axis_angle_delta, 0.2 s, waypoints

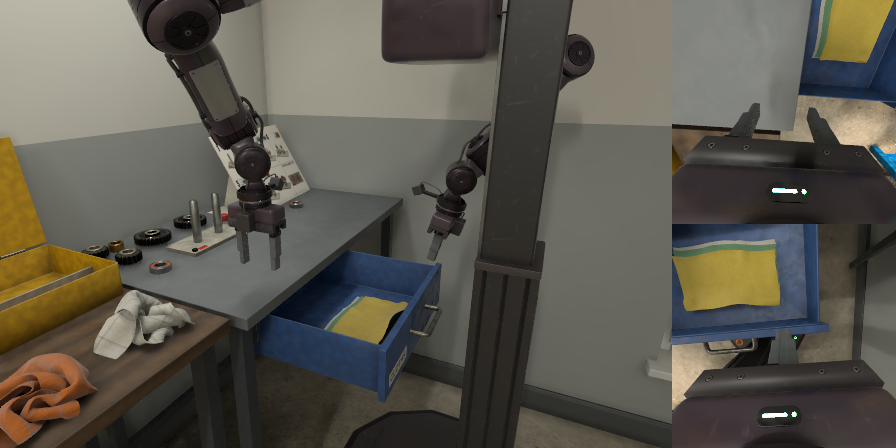R 74 -142 821, 25 1 -97, 0 -100 -1, 0. L 356 182 882, 0 0 -100, -100 0 0, 68. Base. Camera -156 828 1237, 43 -84 -32, -89 -45 -1

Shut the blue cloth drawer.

right position: -0.3 -0.5 0.1; rotation: -0.34 -0.93 0.14 0.3
left position: 0.0 0.1 0.0; rotation: -0.03 -0.18 0.98 0.4
base: 0.0 0.0 0.0
